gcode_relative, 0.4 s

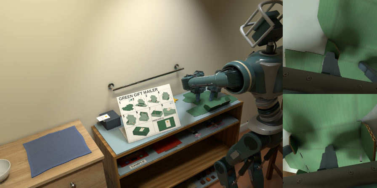R 482 -46 786, 0 35 -94, 0 -94 -35, 0. L 504 68 810, 1 1 -100, 0 -100 -1, 0. Base. Camera -778 1233 1765, 79 -42 -46, -50 -86 -7

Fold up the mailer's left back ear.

T2 G91 G1 X0.4 Y-8.5 Z-14.1 A0.0 B0.0 C0.0 S0.1
